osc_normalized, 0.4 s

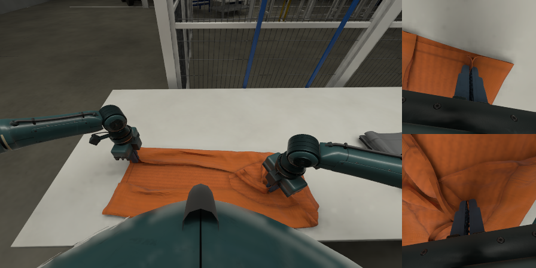R 322 -234 835, 1 1 -100, -93 -38 -1, 4. L 438 253 828, 0 1 -100, 100 -3 0, 3. Base. Head 0 48. Camera 108 0 1336, 67 0 -74, 0 -100 0

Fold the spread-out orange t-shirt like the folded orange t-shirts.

[-0.076, 0.022, -0.042, 0.000, 0.000, 0.000, 1.00, -0.016, 0.000, -0.020, 0.000, 0.000, 0.000, 0.98, 0.000, 0.000, 0.000, 0.000, 0.000]
